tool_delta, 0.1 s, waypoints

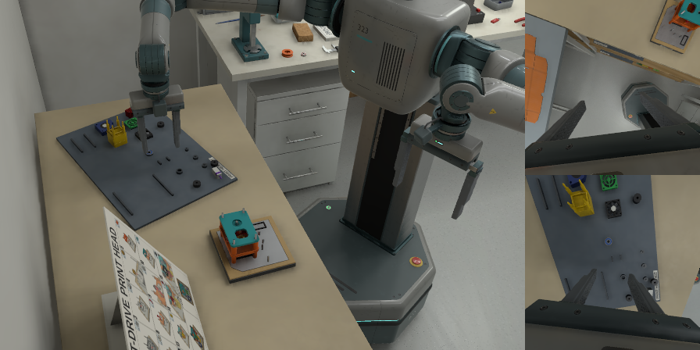R -233 948 1196, 0 100 0, 94 0 34, 74. L 374 792 860, 0 100 0, -74 0 67, 128. Base. Camera 1043, 3 66 75, 100 -4 0

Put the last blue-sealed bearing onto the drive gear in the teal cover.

R572478535500503500500 L500500500500500500500 B500500500
